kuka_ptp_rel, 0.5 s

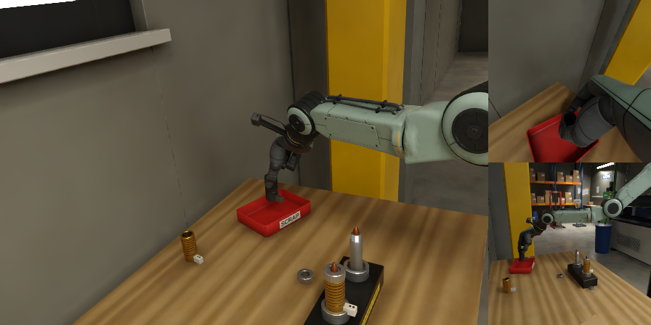R joints 29 42 47 -17 -48 63, 779 -398 113, 40 10 -91, 23 -97 -1, 13, tips 19 33 148, 21 77 150, 8 54 76, -13 51 67. Torso joints 786. Base. Camera 403 431 553, 44 -81 -39, -90 -43 -11

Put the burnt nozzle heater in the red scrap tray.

PTP_REL {A1 -0.01, A2 0.84, A3 -4.15, A4 -0.97, A5 3.11, A6 1.41}
GRIP(0.0)
